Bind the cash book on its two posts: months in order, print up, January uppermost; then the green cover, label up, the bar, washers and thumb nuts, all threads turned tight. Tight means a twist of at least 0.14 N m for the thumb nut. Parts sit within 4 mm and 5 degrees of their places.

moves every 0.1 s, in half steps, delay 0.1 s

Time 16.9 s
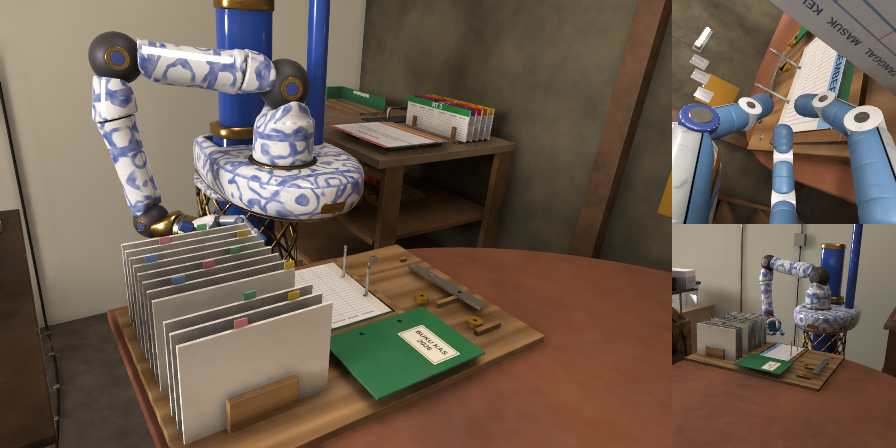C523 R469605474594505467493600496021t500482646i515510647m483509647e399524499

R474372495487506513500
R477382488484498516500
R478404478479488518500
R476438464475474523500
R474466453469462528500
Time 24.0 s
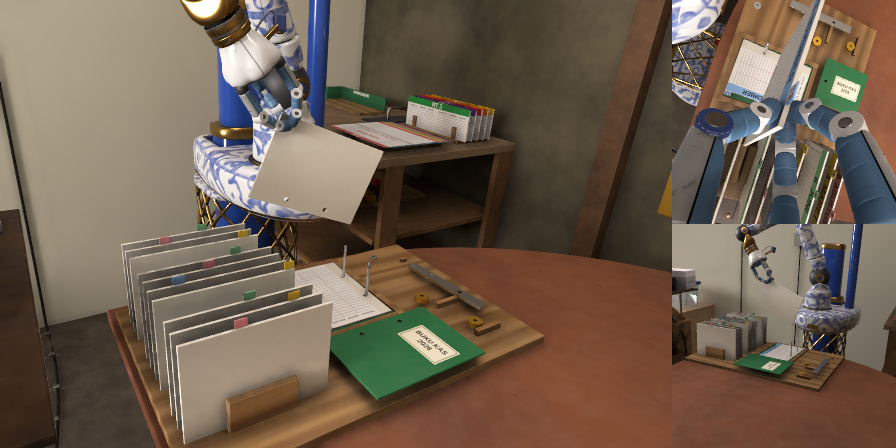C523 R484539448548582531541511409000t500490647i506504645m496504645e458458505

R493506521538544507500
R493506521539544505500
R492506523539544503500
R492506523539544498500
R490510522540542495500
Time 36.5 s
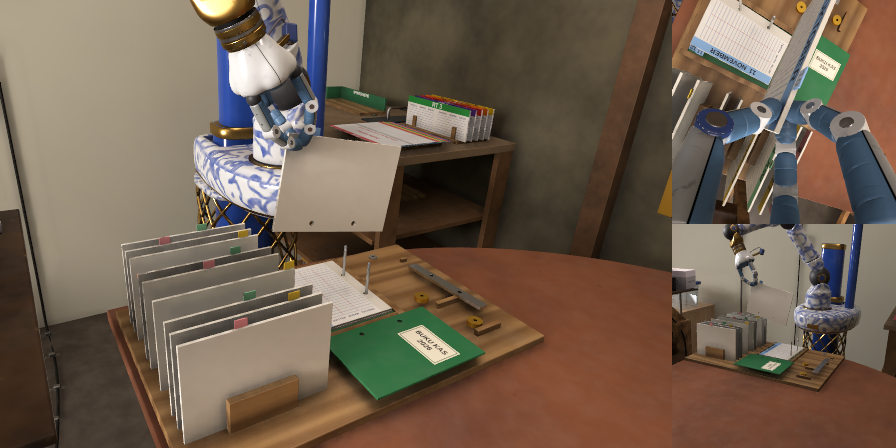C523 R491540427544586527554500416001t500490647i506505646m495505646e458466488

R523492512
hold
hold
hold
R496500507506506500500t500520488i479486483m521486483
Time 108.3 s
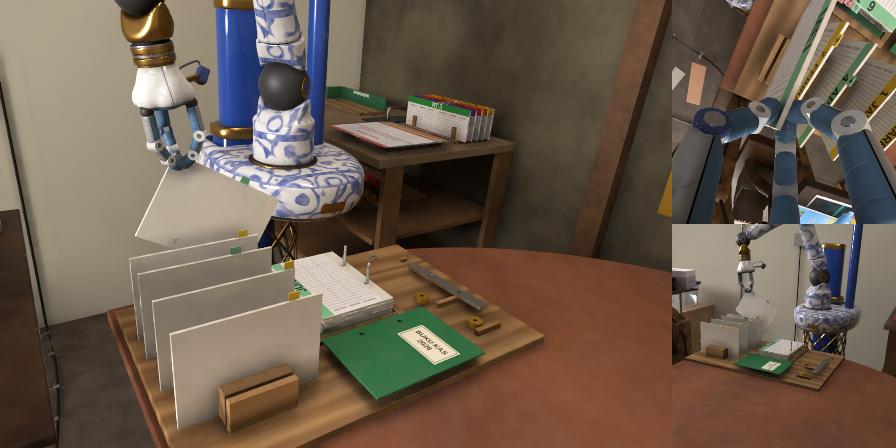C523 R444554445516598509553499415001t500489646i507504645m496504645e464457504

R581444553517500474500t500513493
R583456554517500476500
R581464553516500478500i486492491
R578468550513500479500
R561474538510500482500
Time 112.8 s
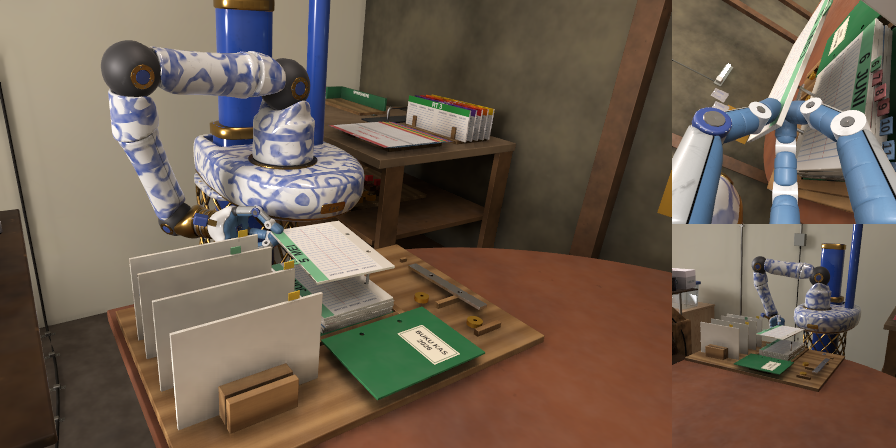C523 R479599470590491457510600498000t500489646i506504645m496504645e414526475

hold
hold
hold
hold
R499504502500496500500
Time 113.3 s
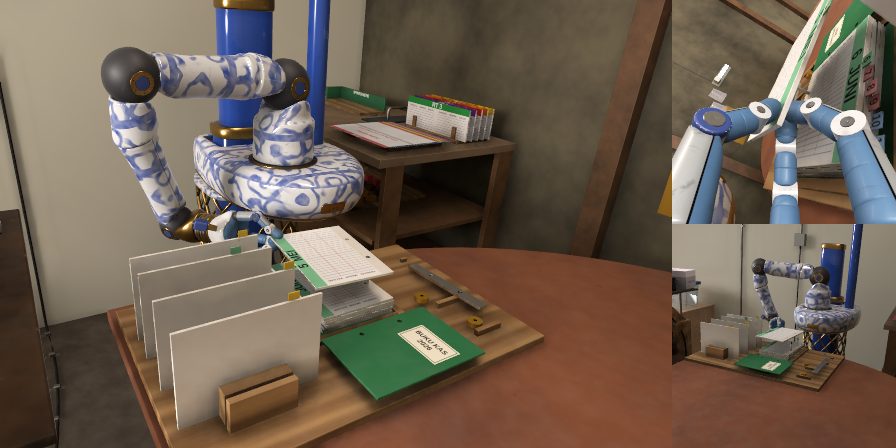C523 R479601470589491456509600498000t500489646i506504645m496504645e414529475

R499508502499490502500
R499512502497488501500
R499514502497488501500
R499512502497490501500
R500510500
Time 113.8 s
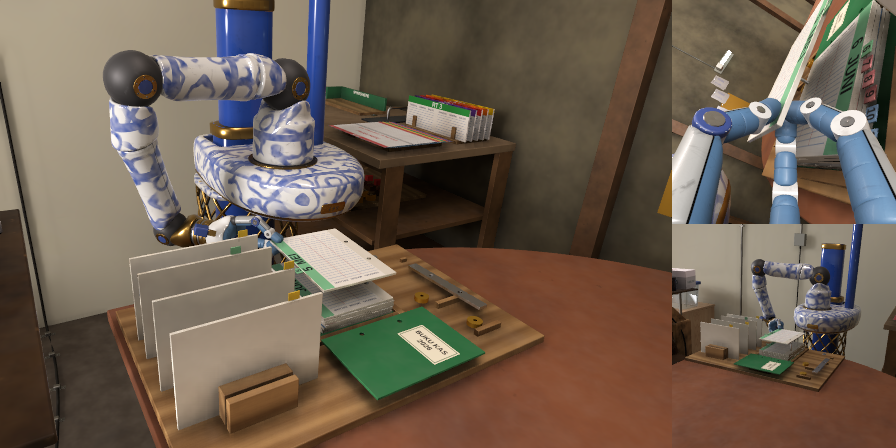C523 R479603471593492464508600498000t500489646i506504645m496504645e415530473

R502510501
R502512501
R500512500
R500508500
hold
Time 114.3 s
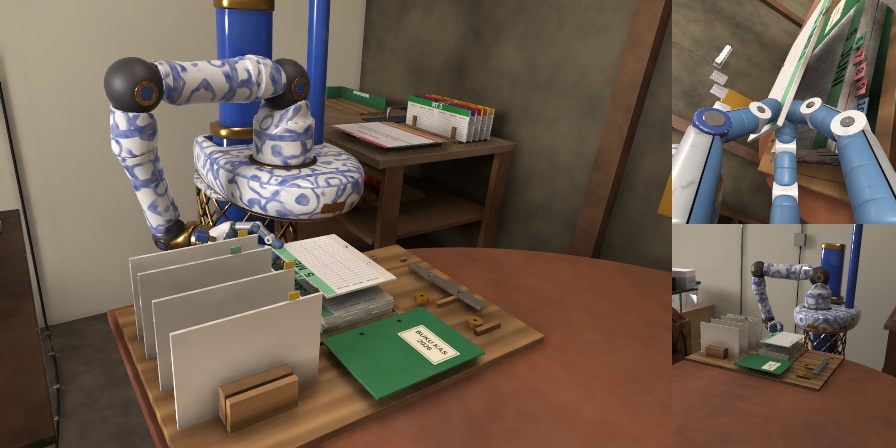C523 R479606471594492465508600498000t500489646i506504645m496504645e416532473

R500500500
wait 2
R500500500499500504500
R500500500499500508500
R500500500498500512500
R502500501497500516500t500519489i479487484m521486483
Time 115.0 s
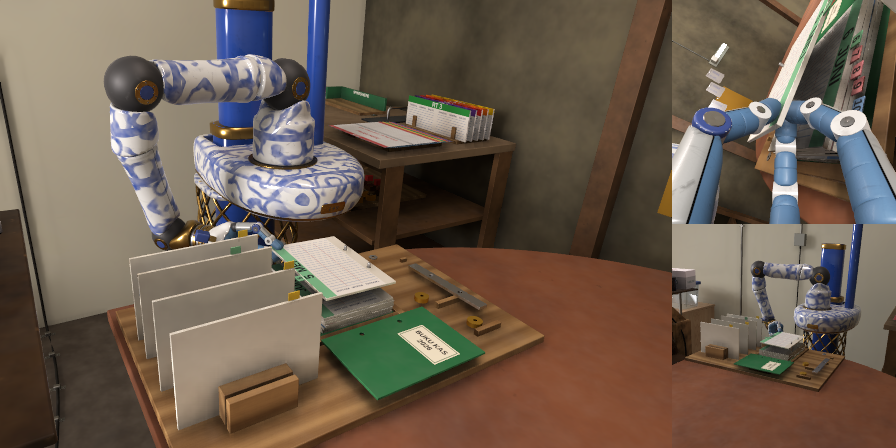C523 R479607471594495465504600498000t500489646i506504645m496504645e416531472

R502500501497500514500t500507497i492495496m508495495
R500500500498500512500t500499500i501500500m499500500
R501502498i501501500m499501500
R500504500t500499499i501501499m499501499
R500504500t500498499i502501499m499501499
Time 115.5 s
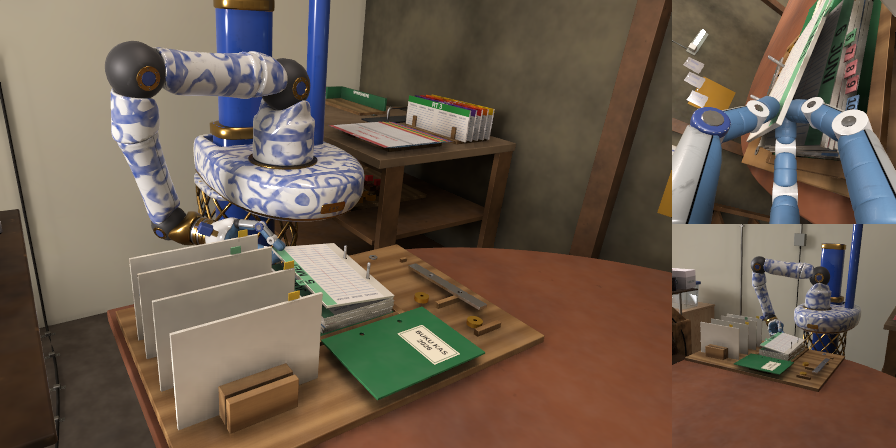C523 R479607471594505465493600496004t500487647i508505645m494505646e417526472

Rt500495500i505502500m494503500
Rt500494500i506502501m492503501
Rt500497500i506502502m492503501
Ri506502502m495501501
R497498501
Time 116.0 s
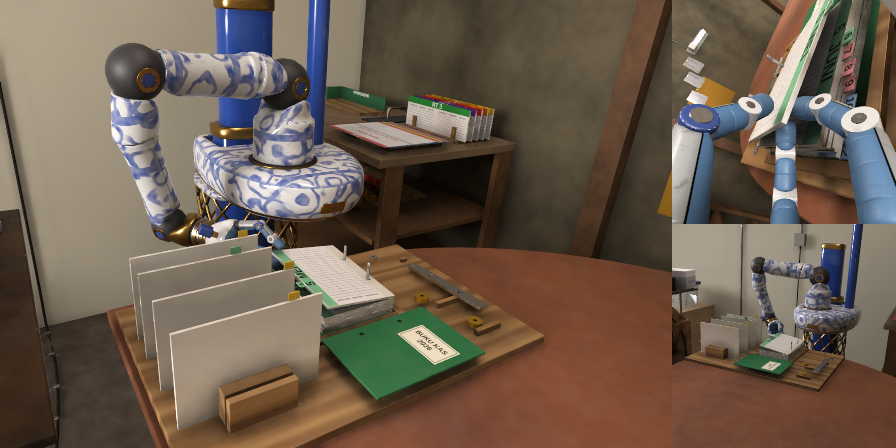C523 R479608471594505465494600496017t500481646i513508646m487509646e417527472

R490498503i504501501
R481500506
R471498509
R466488514i499499499
R463474517497500501500i498499499
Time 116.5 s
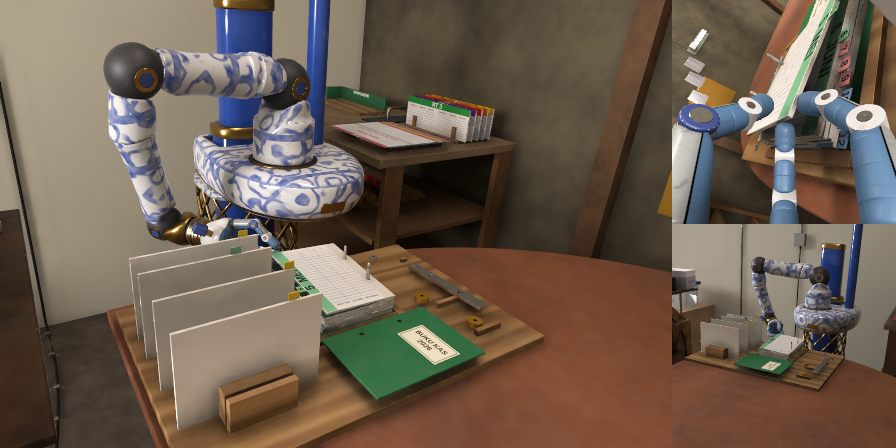C523 R475608472594505465494600496022t500482646i518510647m485509647e416526473

R462446512496502505500
R464414507493502508500
R468392500492502510500
R472384490490500511500i499500500
R476400479484490516500
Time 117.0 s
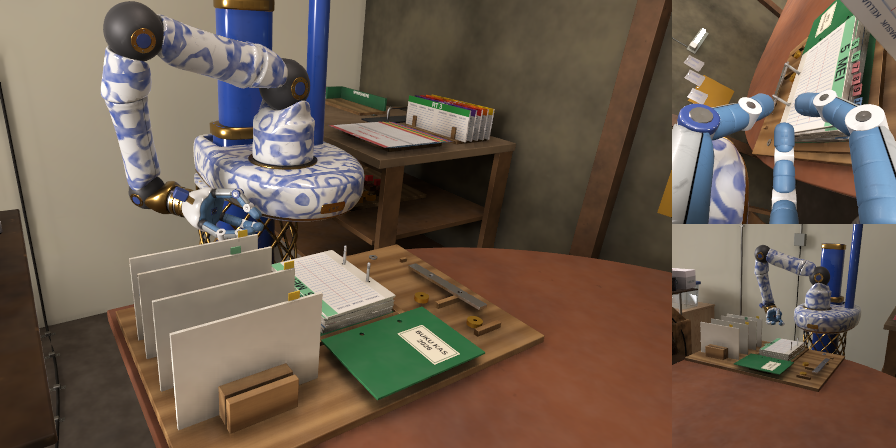C523 R466591474593509463488599492020t500482646i516509646m485509647e417507479

R476426466478478520500
R478454454473466524500
R478476446469458528500
R480488442468456531500
R480490440468454531500
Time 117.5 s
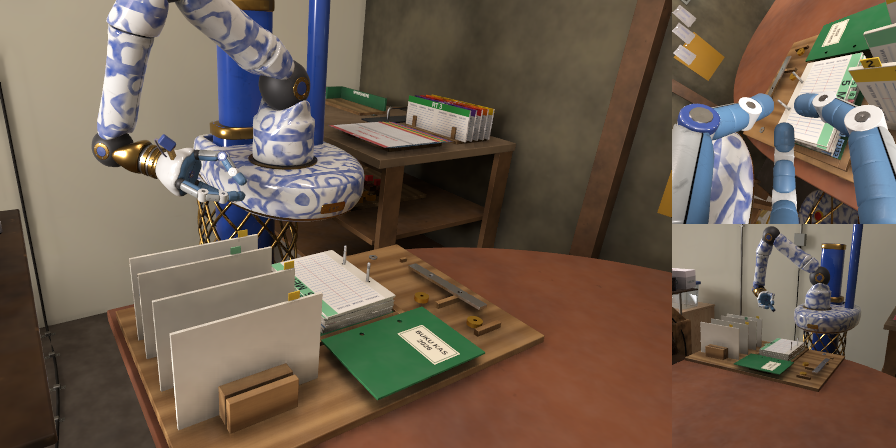C523 R460575466596522481473591468020t500482646i516509646m485509647e430486482

R482490441466454531500
R482490441466454531500
R482490443467454533500
R481490445467454533500
R482490443467454533500
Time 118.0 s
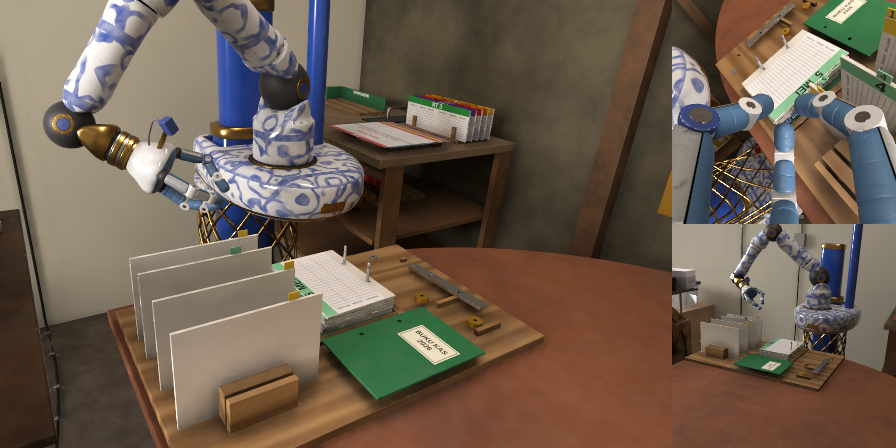C523 R454573452587548511471567432020t500482646i516509646m485509647e440481479

R483490444468454531500
R483490445468454531500
R483490445467454533500
R483490445466454533500
R485490446466454533500
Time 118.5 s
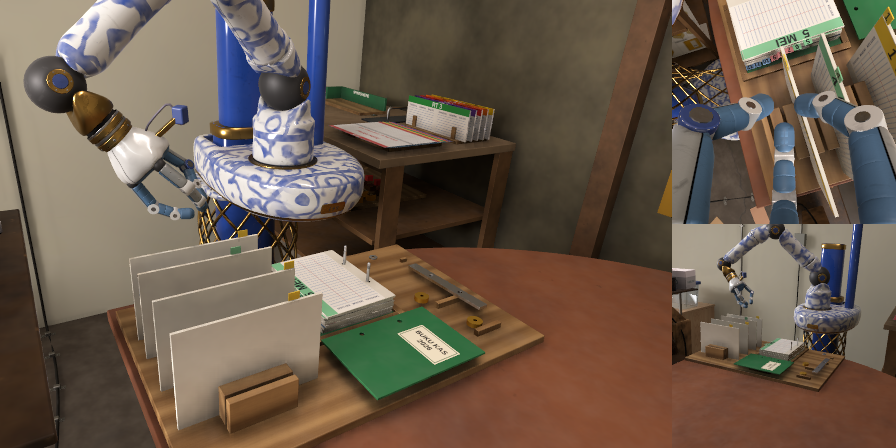C523 R448572437561575525491538408020t500482646i516509646m485509647e449479477

R484490448467454533500
R484490448467454533500
R484492448467454533500
R482492447467454533500
R483496450470456532500
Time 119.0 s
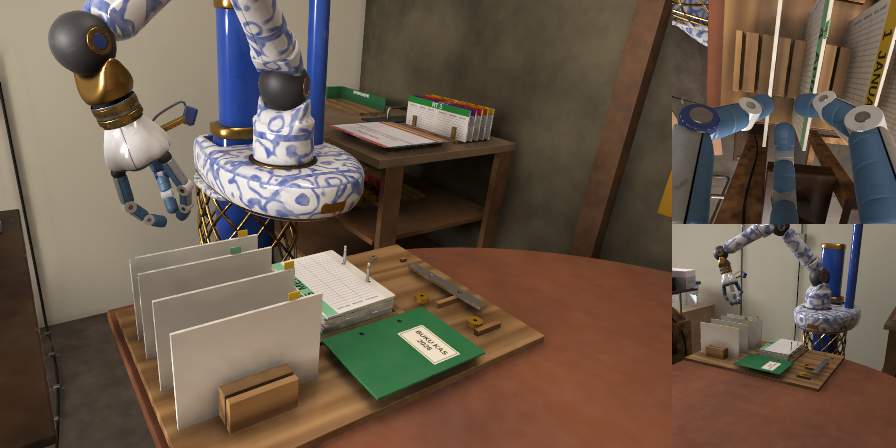C523 R443570423526595518525511404020t500482646i516509646m485509647e458474478

R483502452471460528500
R483518458478470522500
R485534463485482514500
R488540473493490508500
R492536480
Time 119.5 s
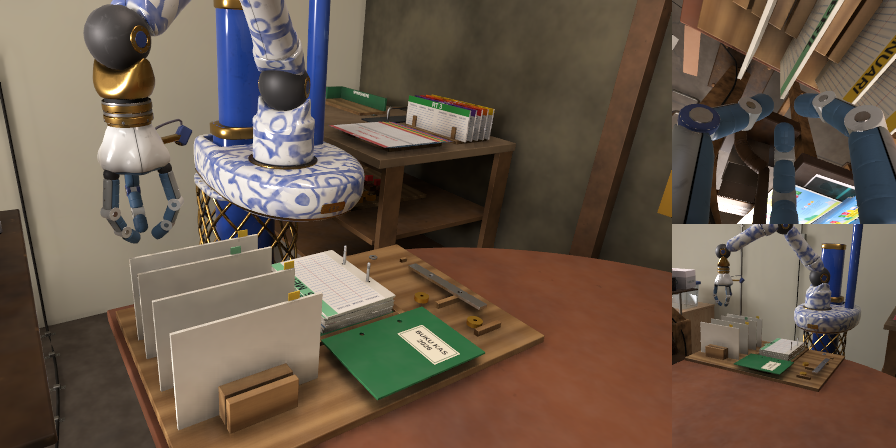C523 R437573411502600501552500415020t500482646i516509646m485509647e462473478

R495522490
hold
hold
hold
R511516506
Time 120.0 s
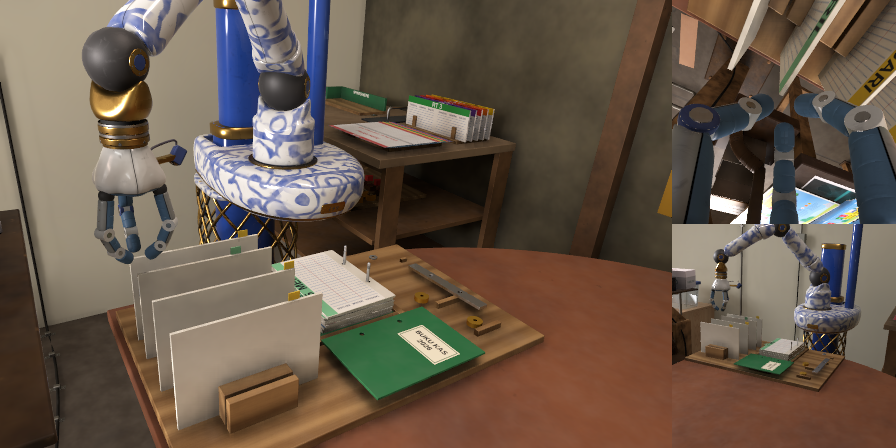C523 R436578408500600500554500416020t500482646i516509646m485509647e462476475

R520534511
R518542510
R507540504t500502500i498499500m502498500
R500532500t500504500i496498500m504497500
R500526500i496497500m504497500
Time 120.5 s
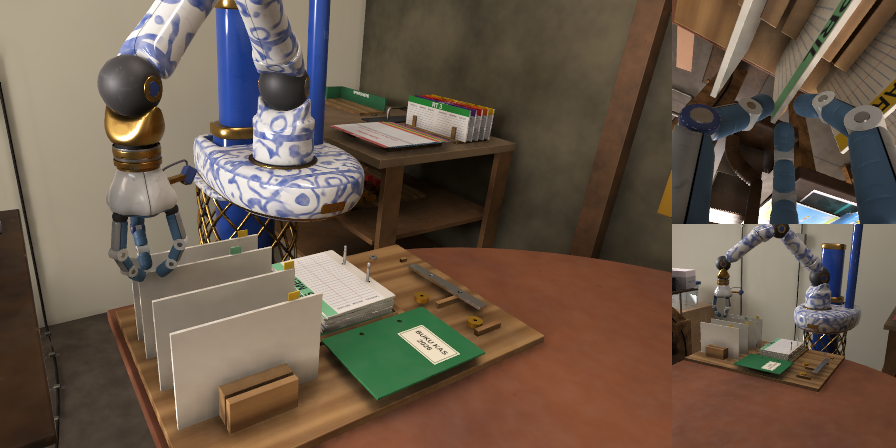C523 R439586410500600500554500416018t500483646i515509646m486508647e462478473

R500516500t500504500i496497500m505497500
R500510500t500504500i496497500m505497500
Rt500504500i496498500m505497500
Rt500499500i495498500m501500499
Ri495497500
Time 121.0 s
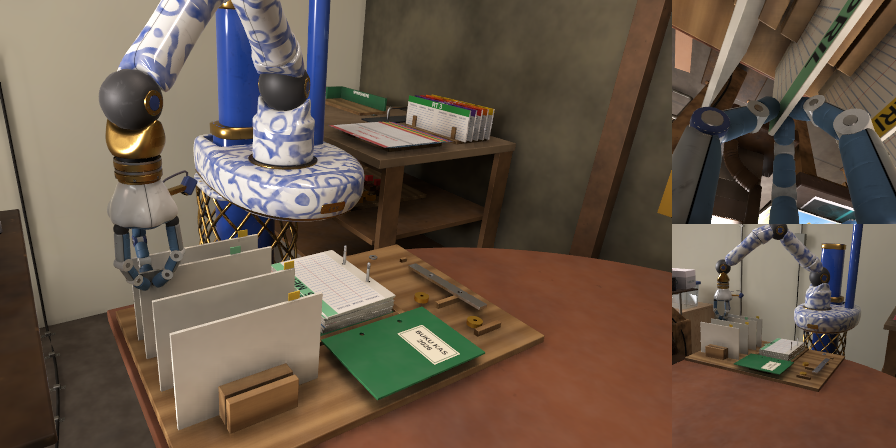C523 R439590410500600500554500416006t500488647i510506647m491505648e462479471

Ri495496499m499500499
R500498500t500506497i494496495m507495496
R500492500t500515493i485490488m517489489
R500482500t500520489i479487482m524486483
R505462504t500517492i481489486m520488486
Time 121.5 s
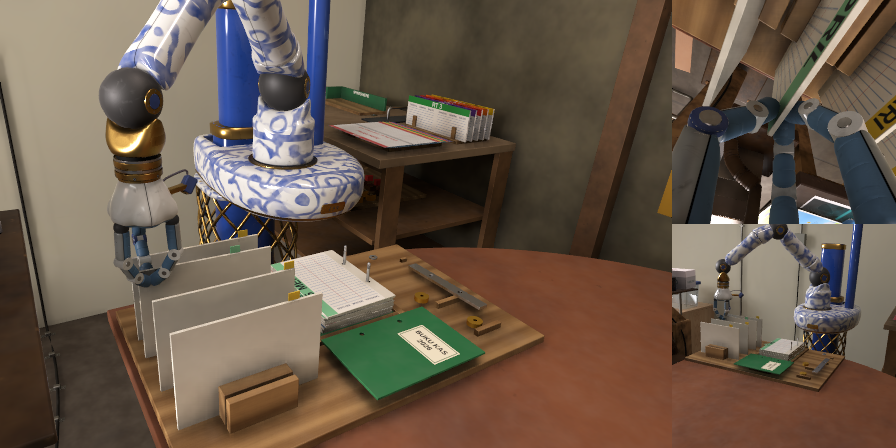C523 R439589410500600500554500416001t500488646i505504646m494504645e462479472

R512442508t500515492i483490487m518490488
R521422513t500514493i484490488m517490489
R531410521501500496500t500513493m516490489
R545408530505500491500i485491489
R557410538512500485500m515491490
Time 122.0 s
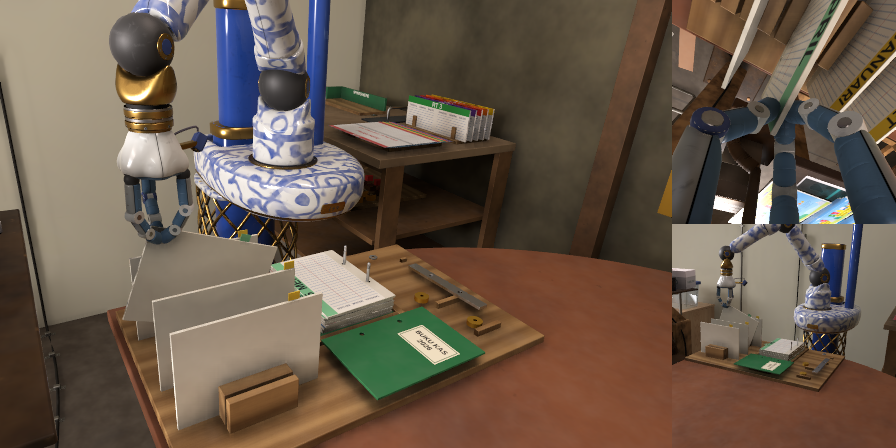C523 R444571413502600500554499416000t500488646i505504646m495504645e465471480

R568416542515500480500t500513493
R573420546517500476500m514491490
R576426549517500474500i485491490
R577432552517498474500
R581444553517498476500i486491490
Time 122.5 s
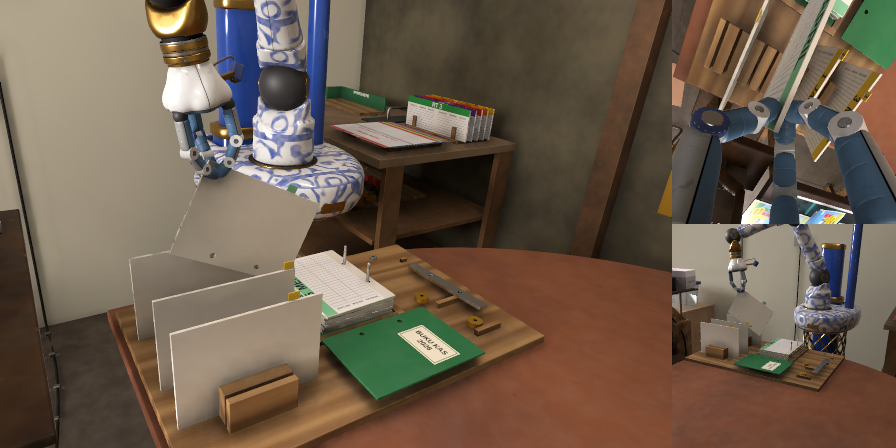C523 R463550425519597512553499415000t500488646i506504646m495504645e468463491

R583454554514500477500t500512494
R583462554513500479500m514491491
R578468550513500481500
R561476538512500485500
R541484527508500490500
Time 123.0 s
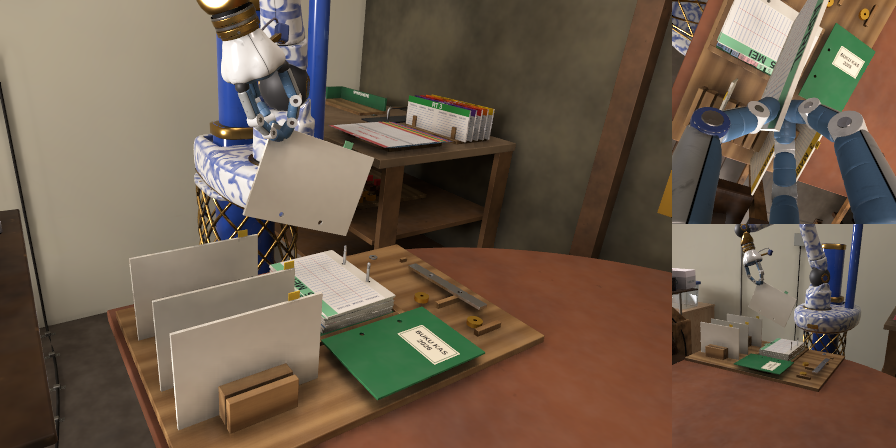C523 R484540438535591522554499416001t500488646i506503646m495504645e471458501

R523492514
hold
hold
R498498499501500498500
Rt500515492i482490487m517490488
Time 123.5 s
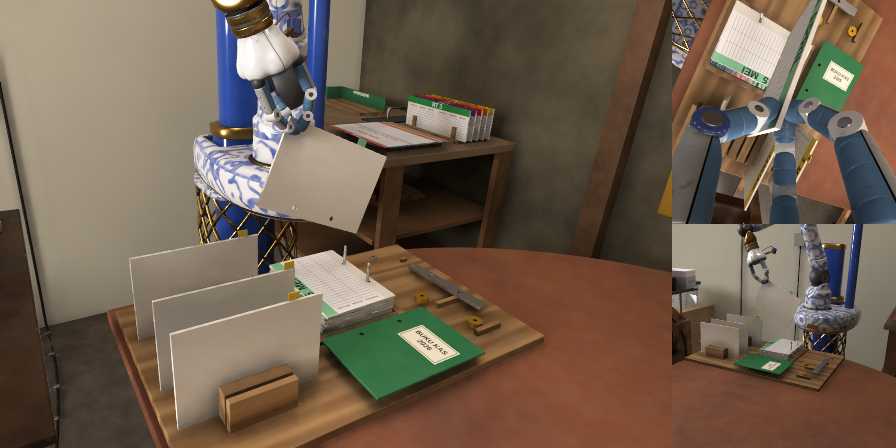C523 R488538441538589524554500416001t500488646i506503646m495504645e472457503

R499500504506506500500t500523485i474485477m525485478
R497502508511514504500t500524485i472484476m526484477
R495502513519526507500t500524484i472484475m527484476
R493502521526536509500t500524485
R490504524533540509500
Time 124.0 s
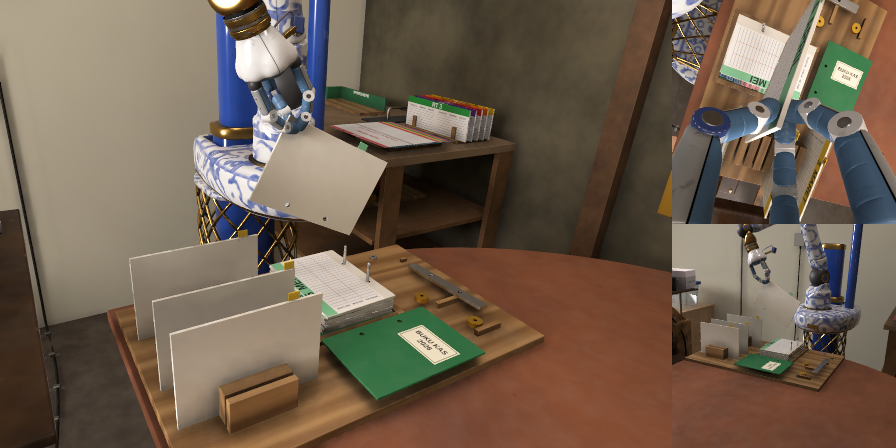C523 R487538443539588527542510410000t500489646i506503645m496503645e472457503

R490506524535542508500
R490506524536542506500
R490504524537542504500
R488506523538542500500
R488508523537544496500
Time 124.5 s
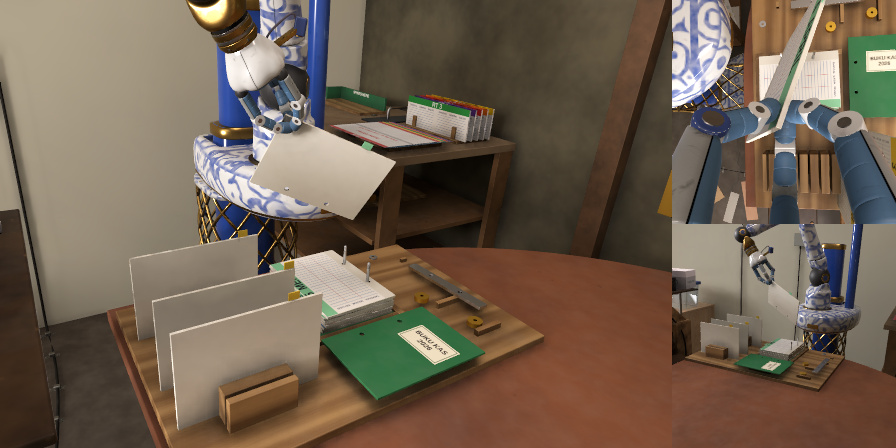C523 R485540450546580538505541409000t500489646i506503645m496504645e471458500

R487512525536542493500
R488516528537542491500
R489526526537542490500
R487534525536542487500
R487542525535540485500
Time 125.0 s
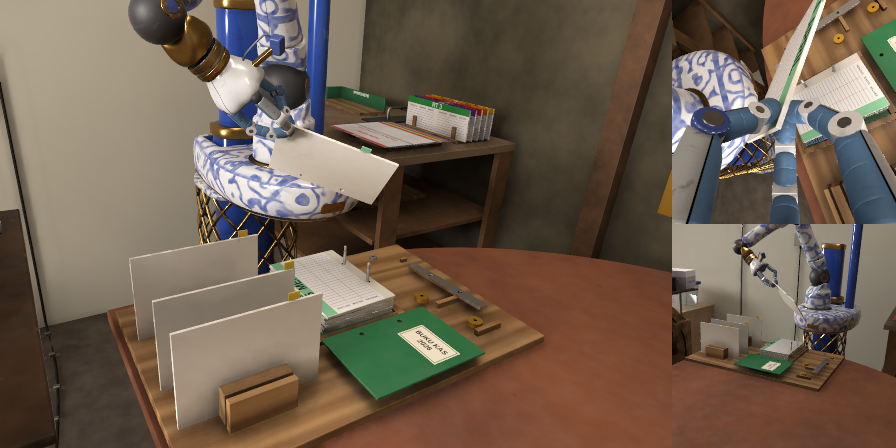C523 R482544457567563540477569431000t500489646i506503645m496504645e467461495

R486550527532540481500
R488556528531542479500
R486560527531542479500
R488562528529542476500
R488566528526542473500
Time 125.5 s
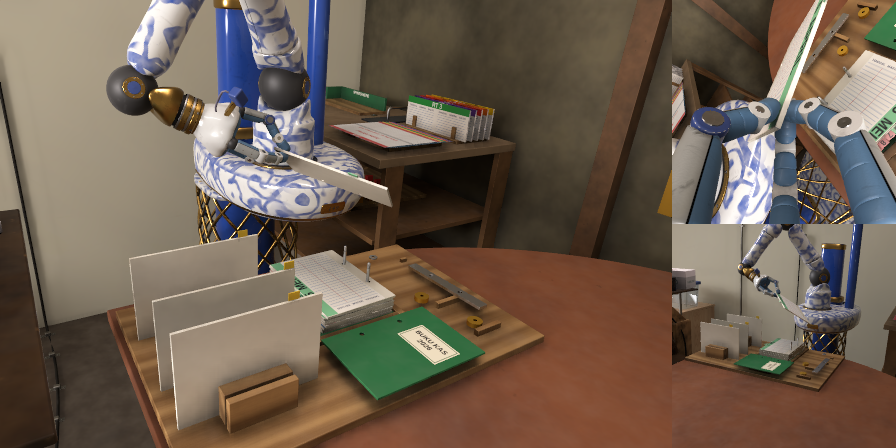C523 R480556462587541527471587461000t500489646i506503645m496504645e458468486

R490572528524542472500
R490580528522540472500
R493586525521540469500
R495588520517542468500
R499588515515540469500
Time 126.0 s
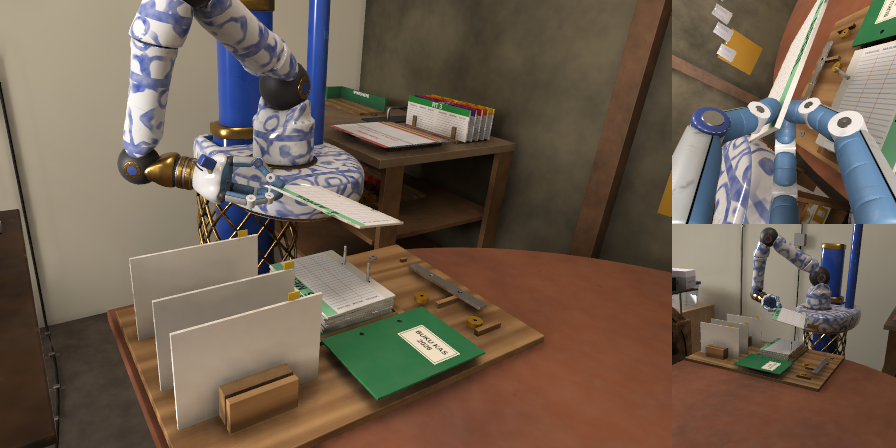C523 R478577469599510494490599493000t500489646i506503645m496504645e439489473

R502586511512536472500
R504580506509528480500
R503572503506518487500
R504554501502508494500
R502536501
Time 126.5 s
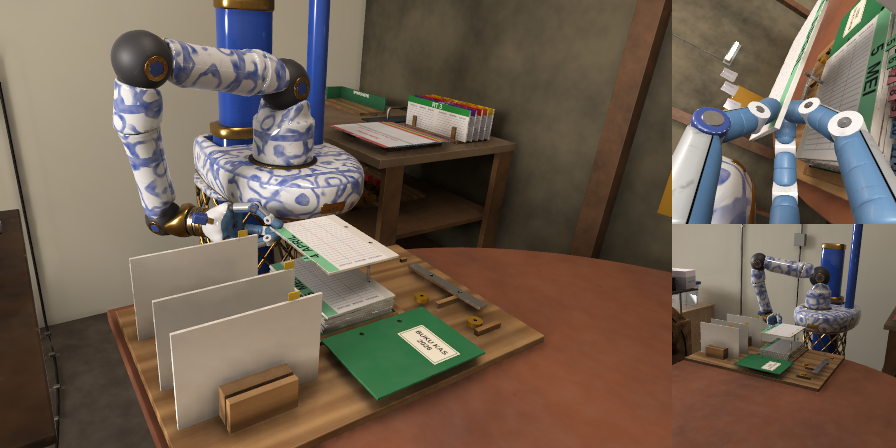C523 R479597470595492470509600501000t500489646i506503645m496504645e421521469

R500518500
hold
R500500500
hold
hold
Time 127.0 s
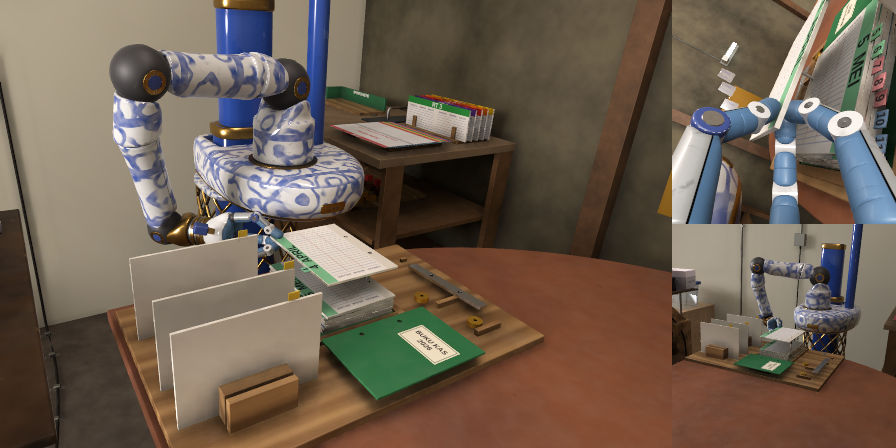C523 R479601470595492469508600501000t500489646i506503645m496504645e420527469

R500502500500502500500
R500506500
R500512500
R500514500499500497500
R502516501
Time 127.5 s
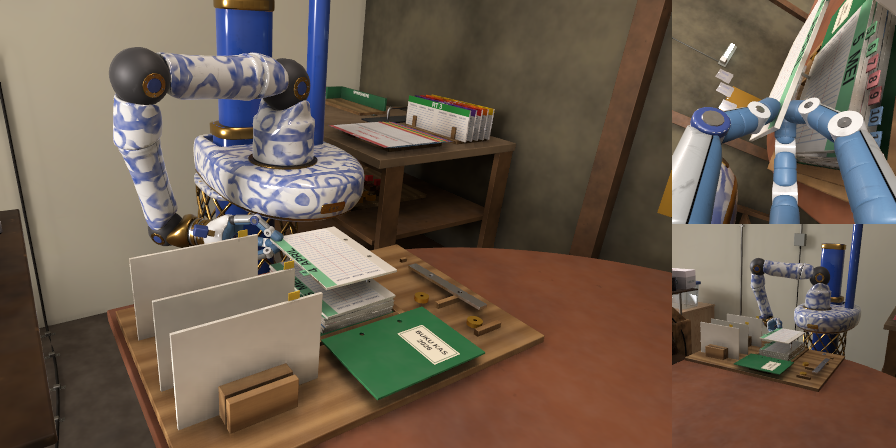C523 R479603470595493468508600501000t500489646i506503645m496504645e420528469

R502514501
R500512500500502500500
R500512500e501512498
R500510500e503514497
R501506498
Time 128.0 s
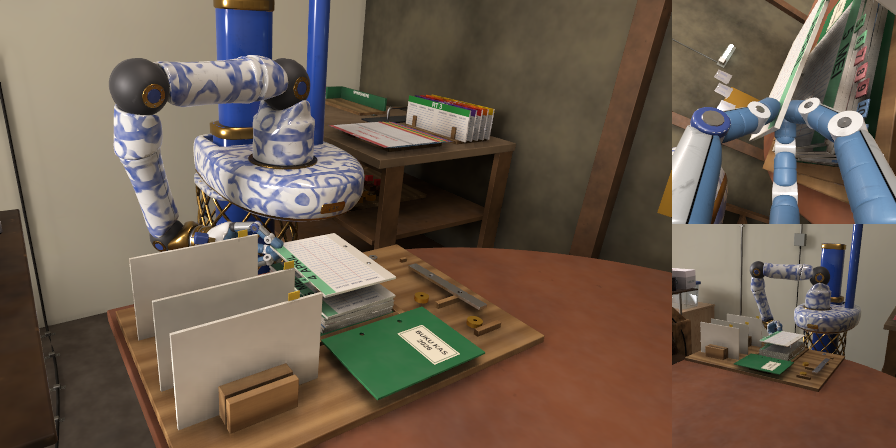C523 R479606470594492468509600501000t500489646i506503645m496504645e419532469

R500502500
hold
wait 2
R500498500499500504500
R500498500497500508500
R502496501496500511500
